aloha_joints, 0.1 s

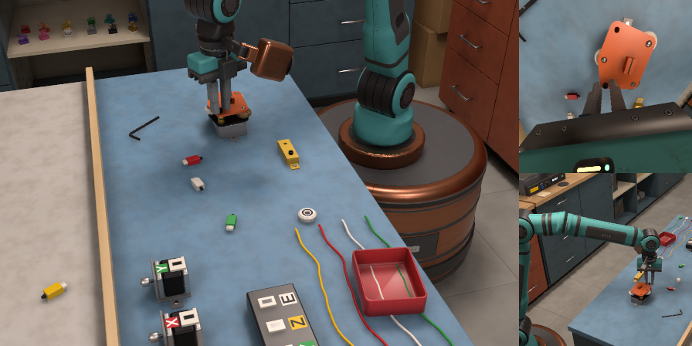R joints 2 9 98 0 73 -79, 744 -24 76, -1 -1 -100, -97 23 0, 16. Camera 1588 763 698, -64 -52 -57, -62 78 -2
[0.043, 0.157, 1.705, 0.000, 1.275, -1.377, 0.14]

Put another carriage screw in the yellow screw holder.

[0.045, 0.155, 1.710, 0.005, 1.269, -0.761, 0.14]
